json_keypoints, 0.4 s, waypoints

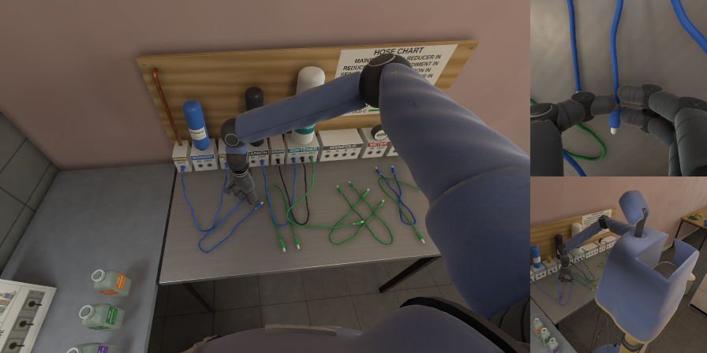R 706 -21 32, 4 -4 -100, 80 59 1, 2, tips 0 -14 158, 15 8 159, -15 12 160. Base. Head -9 51. Camera 134 -16 885, 62 -10 -78, -16 -99 0
{"arm": {"points": [702.0, -15.6, 152.2, 697.6, -27.1, 32.3, 715.3, -13.9, 32.4], "thumb": [0.0, -14.5, 158.3], "index": [15.2, 7.9, 159.5], "middle": [-15.2, 12.3, 160.1]}, "base": [0.0, 0.0, 0.000], "head": [-0.157, 0.891]}

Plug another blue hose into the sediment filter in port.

{"arm": {"points": [702.0, -15.5, 158.9, 697.9, -26.6, 39.0, 714.0, -14.7, 39.0], "thumb": [0.0, -4.0, 152.2], "index": [15.2, 1.1, 155.4], "middle": [-15.2, 2.3, 155.0]}, "base": [0.2, 0.0, 0.001], "head": [-0.143, 0.895]}
